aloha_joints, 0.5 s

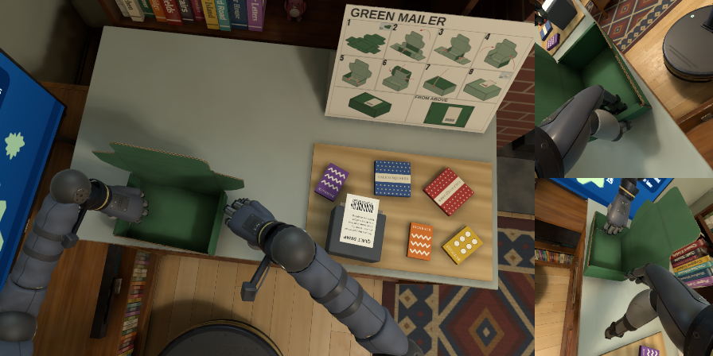R joints 54 31 -47 105 65 -84 -4, 524 -77 308, -2 -6 -100, 51 86 -6, 96, tips 15 -12 123, 21 104 125, 4 106 126, -12 107 121, -28 104 102. L joints 42 29 -29 81 61 -100 -67, 549 236 191, 2 30 -95, 5 95 30, 5, tips 16 -40 123, 21 -58 124, 4 -60 124, -12 -60 120, -28 -60 109. Torso joints 653. Base. Camera 431 -127 1214, 24 3 -97, 11 -99 0
[0.736, 0.499, -0.508, 1.415, 1.062, -1.753, -1.167, 0.05, 0.016, -0.040, 0.123, 0.021, -0.058, 0.124, 0.004, -0.060, 0.124, -0.012, -0.060, 0.120, -0.028, -0.060, 0.109, 0.951, 0.541, -0.815, 1.829, 1.130, -1.464, -0.062, 1.00, 0.015, -0.012, 0.123, 0.021, 0.104, 0.125, 0.004, 0.106, 0.126, -0.012, 0.107, 0.121, -0.028, 0.104, 0.102, 0.653, 0.000, 0.000, 0.000]

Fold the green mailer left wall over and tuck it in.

[0.917, 0.362, -0.588, 1.088, 1.025, -1.708, -1.349, 0.00, 0.020, -0.071, 0.106, 0.020, -0.042, 0.117, 0.005, -0.052, 0.121, -0.012, -0.060, 0.121, -0.028, -0.059, 0.109, 0.850, 0.758, -0.693, 1.925, 1.040, -1.430, 0.169, 1.00, 0.015, -0.012, 0.123, 0.021, 0.105, 0.125, 0.004, 0.107, 0.125, -0.012, 0.107, 0.121, -0.028, 0.104, 0.102, 0.652, 0.000, 0.000, 0.000]
